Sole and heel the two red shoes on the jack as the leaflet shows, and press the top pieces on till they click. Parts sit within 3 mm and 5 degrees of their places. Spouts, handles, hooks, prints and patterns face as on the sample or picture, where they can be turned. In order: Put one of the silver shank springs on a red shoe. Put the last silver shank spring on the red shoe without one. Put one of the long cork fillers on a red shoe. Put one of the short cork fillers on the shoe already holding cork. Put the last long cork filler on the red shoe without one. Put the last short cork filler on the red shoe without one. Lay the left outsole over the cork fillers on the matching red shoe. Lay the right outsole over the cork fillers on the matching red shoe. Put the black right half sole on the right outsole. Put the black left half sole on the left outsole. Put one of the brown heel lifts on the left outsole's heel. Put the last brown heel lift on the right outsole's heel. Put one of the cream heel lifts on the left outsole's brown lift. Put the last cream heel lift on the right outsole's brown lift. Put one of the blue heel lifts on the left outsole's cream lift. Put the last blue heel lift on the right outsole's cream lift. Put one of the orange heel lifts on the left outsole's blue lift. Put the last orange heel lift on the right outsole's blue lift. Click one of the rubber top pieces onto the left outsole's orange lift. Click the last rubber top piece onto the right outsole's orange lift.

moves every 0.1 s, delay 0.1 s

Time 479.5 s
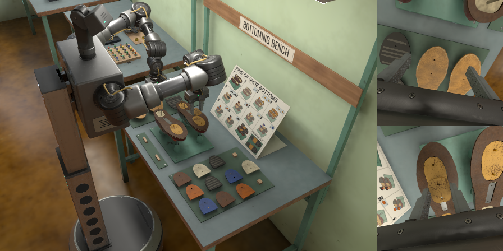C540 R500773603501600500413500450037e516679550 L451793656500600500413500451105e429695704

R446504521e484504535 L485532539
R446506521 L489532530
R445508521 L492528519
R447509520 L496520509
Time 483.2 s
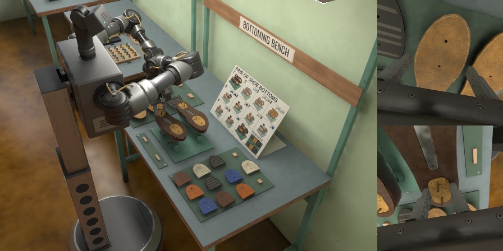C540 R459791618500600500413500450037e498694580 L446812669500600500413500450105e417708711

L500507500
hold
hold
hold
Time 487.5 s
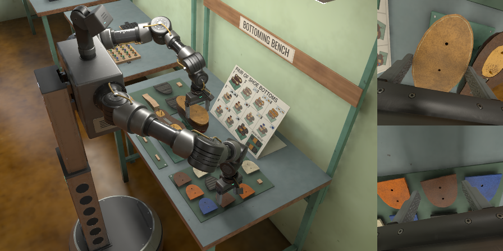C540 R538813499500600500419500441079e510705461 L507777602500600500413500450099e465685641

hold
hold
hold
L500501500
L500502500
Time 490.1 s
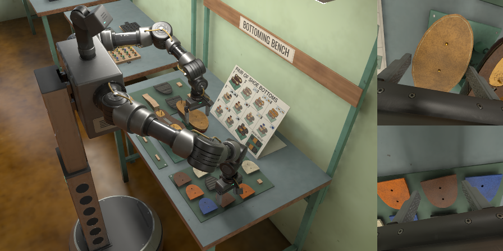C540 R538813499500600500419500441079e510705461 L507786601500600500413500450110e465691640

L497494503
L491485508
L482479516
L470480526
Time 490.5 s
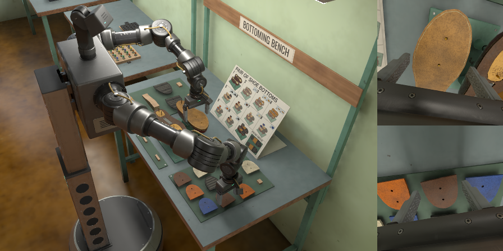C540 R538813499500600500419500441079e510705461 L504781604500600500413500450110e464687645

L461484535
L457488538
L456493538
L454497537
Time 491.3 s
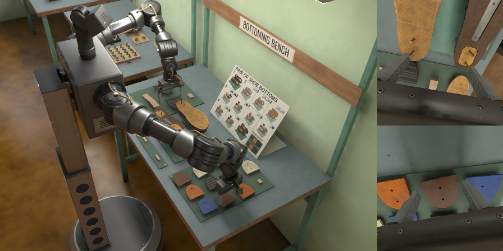C540 R538813499500600500419500441079e510705461 L468778632501600500413501450110e448683683

L452519527
L452521525
L452523523
L452525522
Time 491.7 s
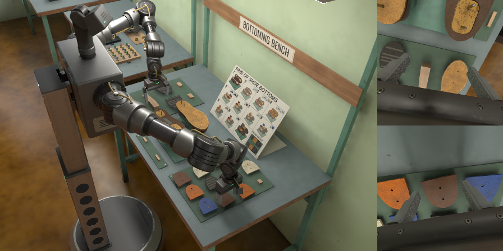C540 R538813499500600500419500441079e510705461 L449786642501600500413500450110e439689695

L453527521
L454529521
L457530520
L461530517
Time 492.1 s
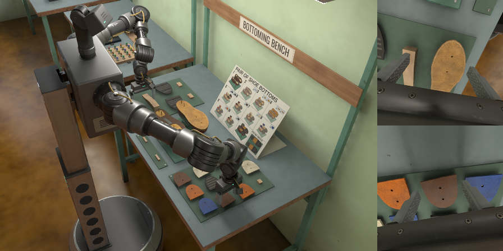C540 R538813499500600500419500441079e510704461 L431798651500600500413500450110e428702705

L469528513e474528515
L480523509
L490516505
hold
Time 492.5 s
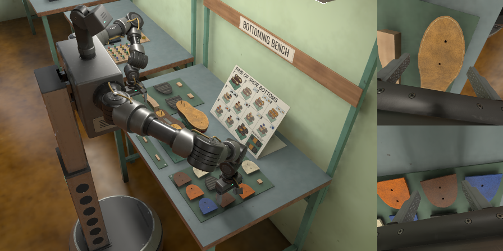C540 R538813500500600500419500441079e510705461 L421807655500600500413500450110e419712710

L499502500
hold
hold
L500506500
L500513500
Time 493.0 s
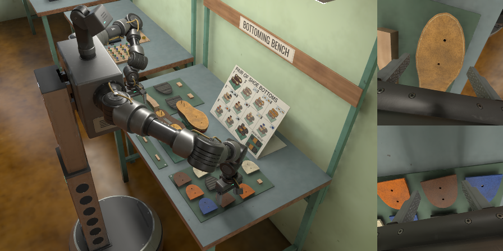C540 R538813499500600500419500441079e510705461 L421808655500600500413500450110e418713710

L500515501
L500512501
hold
hold
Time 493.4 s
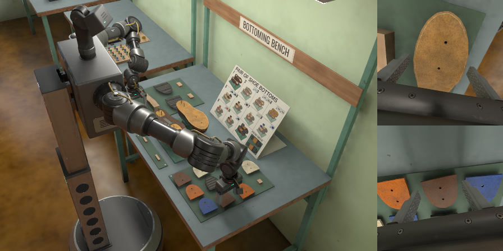C540 R538813500500600500419500441079e510705461 L421813655500600500413500450110e416717710

L500500500
hold
hold
L500500500500500500486
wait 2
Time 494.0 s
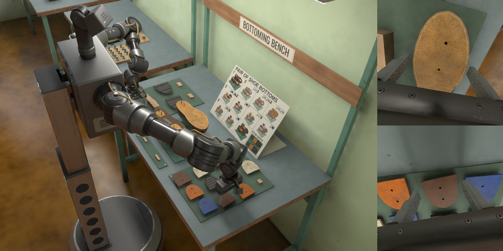C540 R538813499500600500419500441079e510705461 L421813655500600500413500450107e416717710

hold
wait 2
L501494499500500500495
L504482497
L509469494
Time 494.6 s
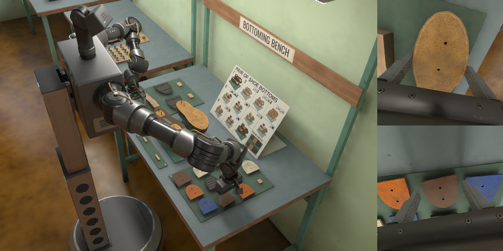C540 R538813500500600500419500441079e510705461 L421812655500600500413500450099e418715710

L516458490e529459487
L522452486
L527451484
L529454481
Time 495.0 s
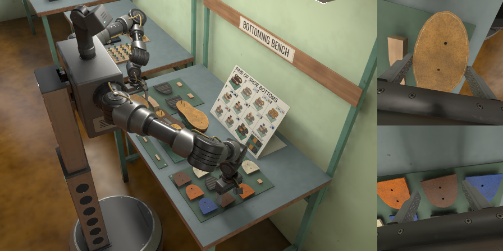C540 R538813499500600500419500441079e510705461 L428795650500600500413500450099e429697704

L530458477
L532462472
L533468466e527464464
L534475461e528471461
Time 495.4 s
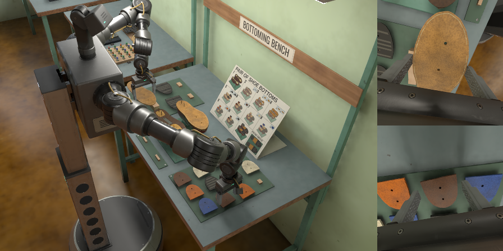C540 R538813500500600500419500441079e510705461 L441778641500600500413500450099e440680692

L534482457e529480457
L534488455e528488456
L533492453
L532495452
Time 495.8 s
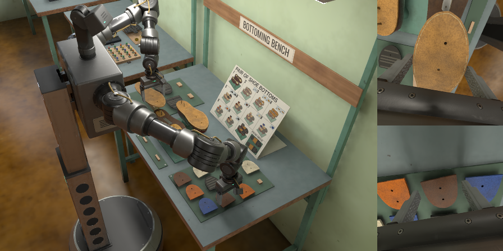C540 R538813499500600500419500441079e510705461 L455772623500600500413500450099e451674674

L531498452
L531501452
L530502452
L529505454
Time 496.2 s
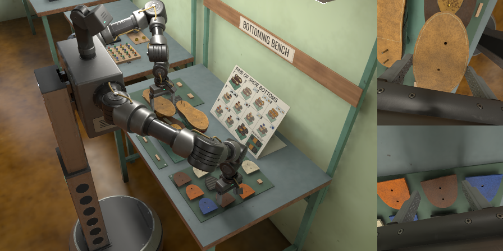C540 R538813499500600500419500441079e510705461 L467771604500600500413500450099e460676656

L527507457
L521510466
L515513477
L508512488
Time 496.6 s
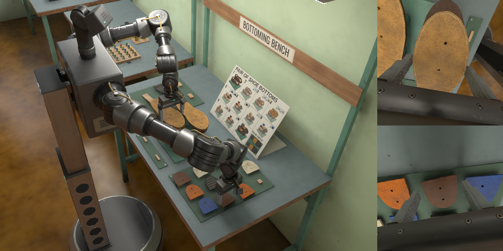C540 R538813499500600500419500441079e510704461 L477774588500600500413500450099e464680641

hold
L500501500
hold
hold
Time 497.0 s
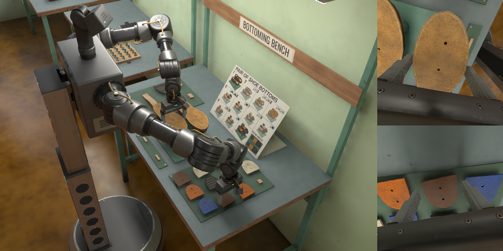C540 R538813500500600500419500441079e510705461 L479777586500600500413500450099e464682639

hold
L500501500
L500502500
L500503500
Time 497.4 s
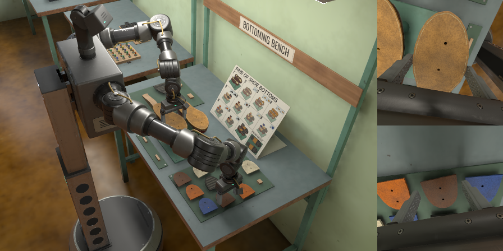C540 R538813499500600500419500441079e510705461 L479777586500600500413500450099e464682639

L500504500
L499505500
L499506500
L499506501
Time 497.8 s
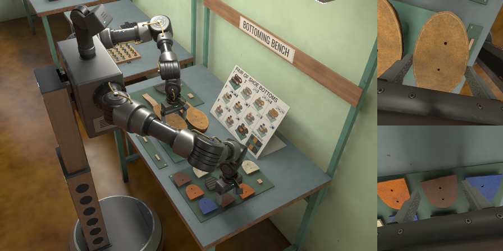C540 R538813499500600500419500441079e510705461 L479779585500600500413500450099e465683639

L500506501
L500505500
L500505500
L500505500e500499498
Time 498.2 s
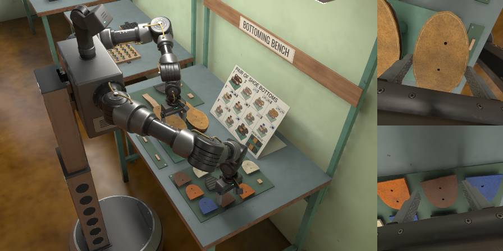C540 R538813499500600500419500441079e510705461 L479781586500600500413500450099e465685639

L500505500e500499498
L500505500e500501499
L500505500e501506500
L499505500e501505500
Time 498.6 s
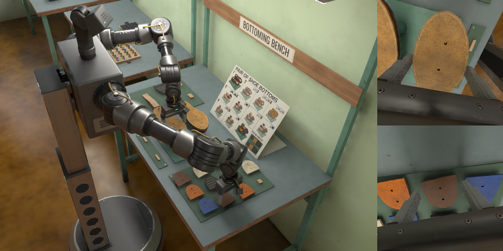C540 R538813499500600500419500441079e510705461 L479784586500600500413500450099e465686638

L499505500
hold
L500501500
L500500500
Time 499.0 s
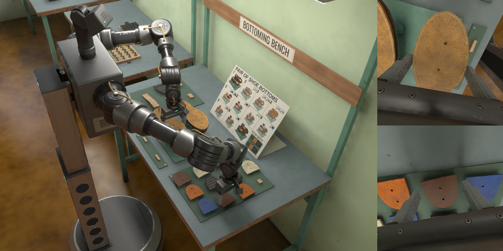C540 R538813499500600500419500441079e510704461 L479785585500600500413500450099e465687638

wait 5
L500500500500500500510
L500500501500500500509
hold
hold
L500497502
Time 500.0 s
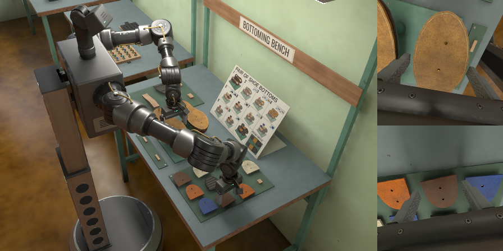C540 R538813499500600500419500441079e510704461 L479785586500600500413500450108e465687638

L500488507
L500480517
L501478533
L502481547
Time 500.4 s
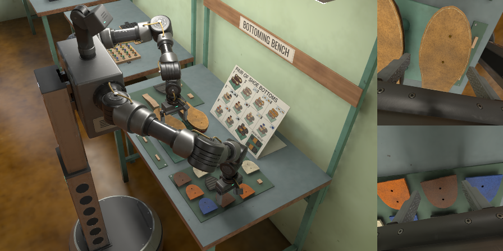C540 R538813499500600500419500441079e510704461 L479779592500600500413500450108e464682645

L502487555
L500493557
L497499557
L495504556
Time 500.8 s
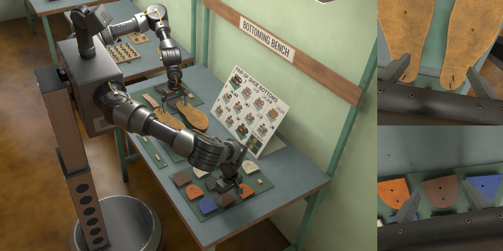C540 R538813500500600500419500441079e510704461 L479776615500600500413500450108e457678665

L493508556
L491511555
L490512555e475503541
L489514554
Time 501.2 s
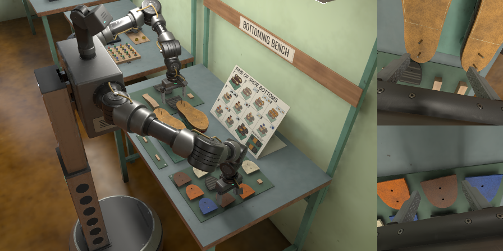C540 R538813499500600500419500441079e510704461 L476779637500600500413500450108e448680682

L488514555
L487516554
L488517554
L487518553
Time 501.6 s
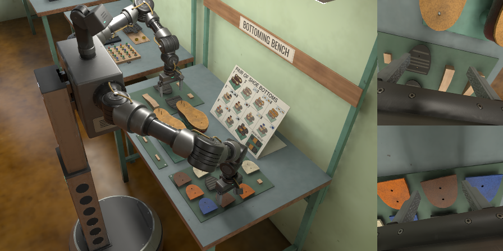C540 R538813499500600500419500441079e510704461 L471786658500600500413500450108e436684697

L486518553e471508526
L486518552e471508524
L487518551e468516525
L487519552e467522524
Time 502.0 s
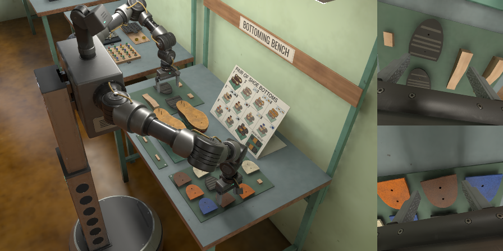C540 R538813499500600500419500441079e510704461 L466793679500600500413500450108e424688708

L486520552e471518519
L487520551e475514515
L486522551e474521514
L487522549
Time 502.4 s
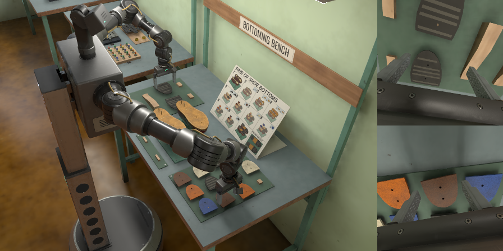C540 R538813500500600500419500441079e510704462 L460802700500600500413500450108e412696715

L488522545
L490522539
L492520527
L496515516
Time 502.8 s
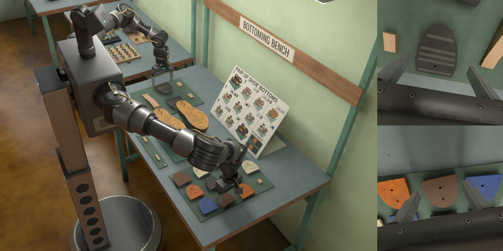C540 R538813500500600500419500441079e510704461 L456810716500600500413500450108e408702717

L498508507
L500503502
hold
hold
L500507500
